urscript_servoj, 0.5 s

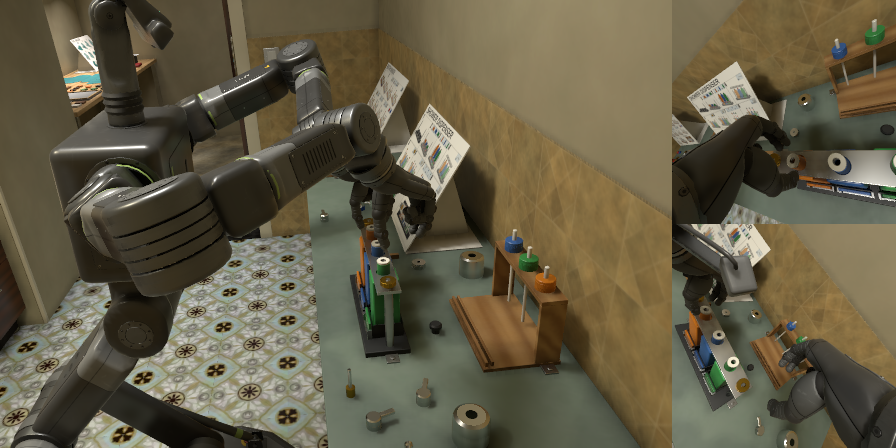R joints 125 60 -109 116 -89 58 -151, 459 -201 1073, 0 0 -100, 87 49 0, 51, tips 15 14 124, 24 80 125, 6 80 125, -10 40 66, -21 39 60. L joints 113 13 -105 109 75 -95 124, 440 21 1001, 0 0 -100, -87 -49 0, 40, tips 15 -20 124, 24 -74 126, 6 -74 125, -10 -40 64, -22 -39 58. Torso joints 284. Base. Camera 315 -964 1470, 5 90 -43, 99 -8 -7
servoj([2.1853, 1.0443, -1.9066, 2.0276, -1.5498, 1.0131, -2.6371]) # right
rq_move(119) # right
set_thumb([0.015, 0.014, 0.124]) # right
set_index([0.024, 0.080, 0.125]) # right
set_middle([0.006, 0.080, 0.125]) # right
set_ring([-0.010, 0.040, 0.066]) # right
set_little([-0.021, 0.039, 0.060]) # right
servoj([1.9724, 0.2291, -1.8247, 1.9071, 1.3071, -1.6571, 2.1600]) # left
rq_move(150) # left
set_thumb([0.015, -0.020, 0.124]) # left
set_index([0.024, -0.074, 0.126]) # left
set_middle([0.006, -0.074, 0.125]) # left
set_ring([-0.010, -0.040, 0.064]) # left
set_little([-0.022, -0.039, 0.058]) # left
set_torso([0.284])
set_base([0.000, 0.000, 0.0000])

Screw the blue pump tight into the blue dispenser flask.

servoj([2.1135, 0.8493, -1.9170, 1.8407, -1.6223, 0.9755, -2.4952]) # right
rq_move(144) # right
set_thumb([0.015, 0.018, 0.124]) # right
set_index([0.024, 0.076, 0.125]) # right
set_middle([0.006, 0.077, 0.125]) # right
set_little([-0.021, 0.038, 0.059]) # right
servoj([2.0245, 0.5587, -1.8252, 2.1604, 1.1940, -1.4398, 1.7447]) # left
rq_move(132) # left
set_thumb([0.015, -0.016, 0.125]) # left
set_index([0.024, -0.077, 0.126]) # left
set_middle([0.006, -0.077, 0.125]) # left
set_ring([-0.010, -0.040, 0.066]) # left
set_little([-0.022, -0.039, 0.059]) # left
set_base([0.000, 0.000, 0.0002])
